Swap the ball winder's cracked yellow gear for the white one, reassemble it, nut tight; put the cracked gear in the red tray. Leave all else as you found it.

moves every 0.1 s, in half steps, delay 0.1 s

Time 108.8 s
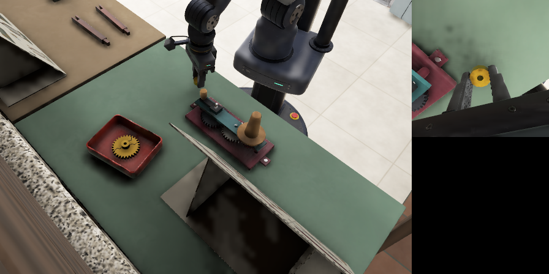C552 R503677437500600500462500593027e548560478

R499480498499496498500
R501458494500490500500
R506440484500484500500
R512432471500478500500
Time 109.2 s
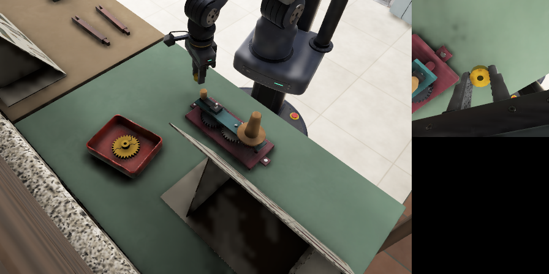C552 R503671436500600500458500591027e551559479

R521438447500476500500
R528456425500476500500
R534476412499474498500
R536492411499474498500
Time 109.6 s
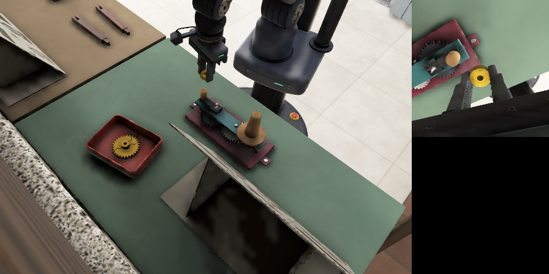C552 R508659423500600500442500582027e555558480

R531506419499476498500
R527518431500480500500
R516526454498486501500
R508528479497492499500
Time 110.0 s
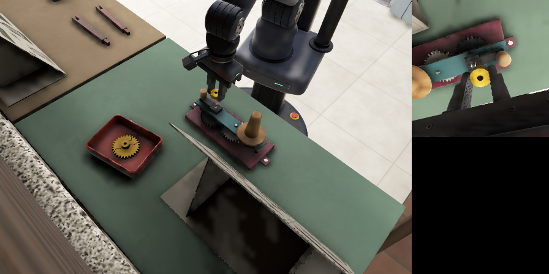C552 R515661406500600500429500571027e553561471

R502518496
hold
hold
hold
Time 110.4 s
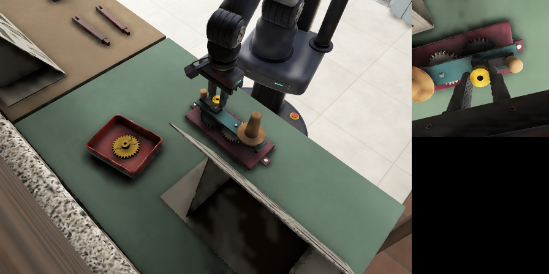C552 R515664405500600499428501569027e553562468

hold
R501504502
R501508502501500502500
R500510500
R498510501
R498510501
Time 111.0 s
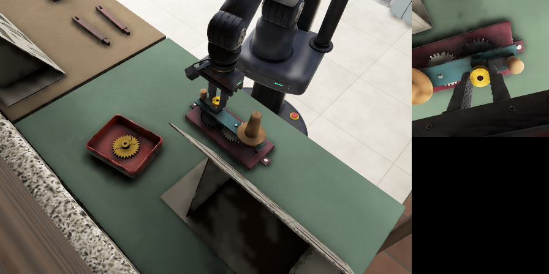C552 R515665405500600500428500569027e552562468

R500510500
R501512502
R501510502
hold
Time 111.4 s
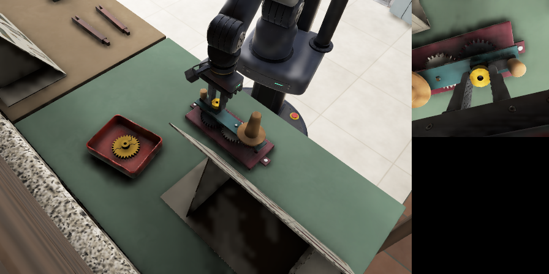C552 R515667405500600499428500569027e552563467

R500502500
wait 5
R500502500500542500500
R500502500500586500500
R500502500500604500500
R500502500500602500500
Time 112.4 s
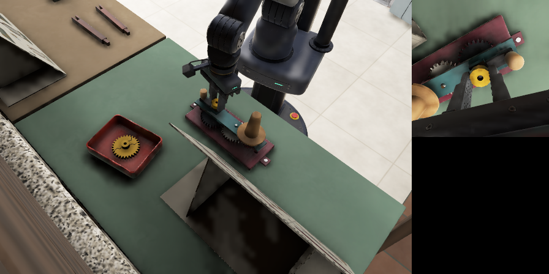C552 R515667405500600500453500588027e552563467

R498502501500604500500
R498502501500604500500
R499502503500602500500
R499502503500604500500
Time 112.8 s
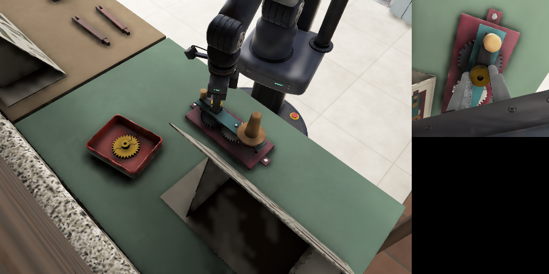C552 R515667405500600500528500596027e552563466

R501502502500606500500
R501502502500604500500
R499502503500604500500
R499502503500602500500
